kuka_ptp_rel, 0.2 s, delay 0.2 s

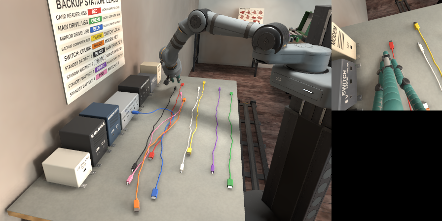R joints 20 40 75 69 115 -51 -66, 300 -626 64, -44 -60 -67, -90 24 37, 24. Torso joints 834. Base. Camera 900 618 552, -35 -82 -45, -92 39 1

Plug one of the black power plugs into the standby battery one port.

PTP_REL {A1 0.10, A2 -0.20, A3 2.98, A4 -1.36, A5 -2.82, A6 1.06, A7 1.87}
